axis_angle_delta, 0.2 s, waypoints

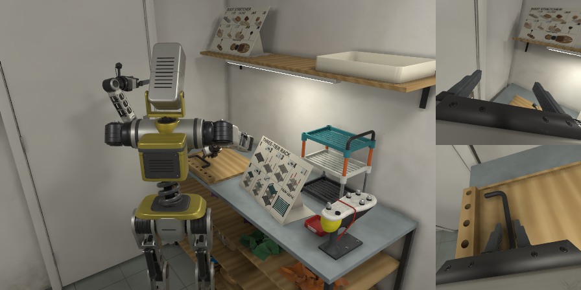R 649 -97 55, 59 42 -69, 58 -81 0, 26. L 490 220 575, 90 -43 -7, -43 -90 -7, 110. Base. Camera -1224 -275 914, 92 5 -38, 4 -100 -3

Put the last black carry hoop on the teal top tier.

right position: 1.3 1.0 -1.7
left position: 0.0 0.0 0.0
base: 0.0 0.0 0.0
